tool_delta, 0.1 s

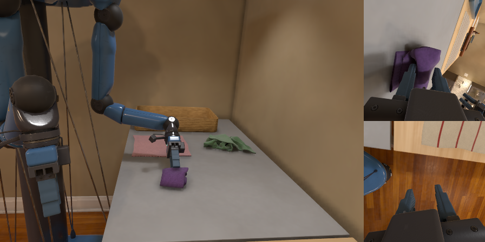R -244 322 440, 16 97 -17, 41 -23 -88, 40. L 2 455 891, 14 53 -84, 9 -85 -52, 34. Base. Camera 1306, 2 28 96, 100 -6 0

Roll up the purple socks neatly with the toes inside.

R500500500 L500501472513500500540 B500500500
